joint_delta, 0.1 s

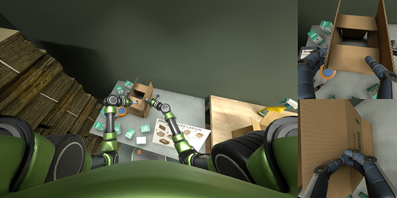R joints -17 -7 94 74 -36 81, 542 8 235, 56 36 -75, -27 -77 -57, 0, tips 0 -4 143, 12 2 146, -12 1 142. L joints 5 -8 113 47 -88 56, 524 153 298, 63 -14 -76, -31 -94 -9, 89, tips 0 52 146, 12 -53 147, -12 -57 146. Torso joints 832. Base. Head 0 60. Camera 95 0 1041, 50 0 -86, 0 -100 0

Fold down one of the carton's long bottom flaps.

R506497496506494492500t500501500i500496499m500501502 L492502498503499502472t500500500i500522499m500534498 B500500500
